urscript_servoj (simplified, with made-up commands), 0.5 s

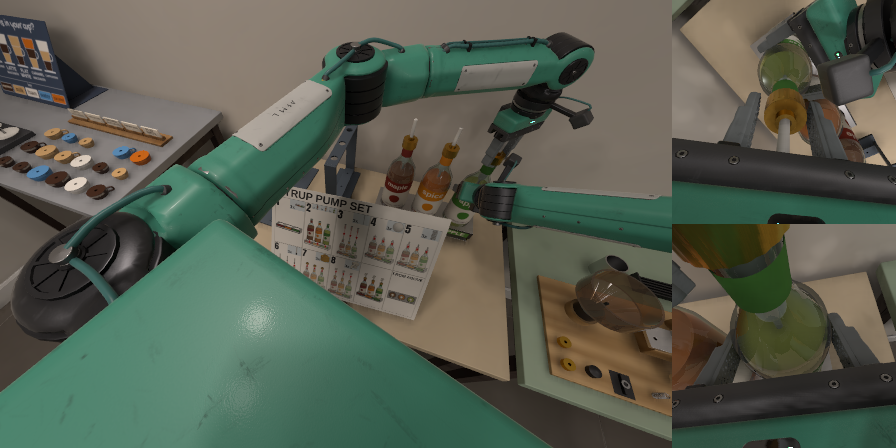R joints 98 15 -126 91 -148 44 -79, 737 -5 169, 74 22 -64, 28 -96 0, 82. L joints 94 4 -92 52 95 -91 -70, 738 -6 293, 0 -1 -100, -88 48 0, 45. Torso joints 624. Base. Head 35 54. Camera 117 41 685, 47 33 -82, 57 -82 0
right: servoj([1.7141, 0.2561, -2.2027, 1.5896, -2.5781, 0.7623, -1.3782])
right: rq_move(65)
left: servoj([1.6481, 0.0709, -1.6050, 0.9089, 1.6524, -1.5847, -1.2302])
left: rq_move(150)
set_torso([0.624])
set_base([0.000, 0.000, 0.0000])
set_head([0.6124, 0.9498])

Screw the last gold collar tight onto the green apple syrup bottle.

right: servoj([1.7164, 0.2576, -2.2022, 1.5911, -2.5756, 0.7602, -1.3790])
right: rq_move(89)
left: servoj([1.6556, 0.0741, -1.6157, 0.9155, 1.6640, -1.5774, -0.0842])
set_torso([0.623])
set_base([0.000, 0.000, 0.0001])
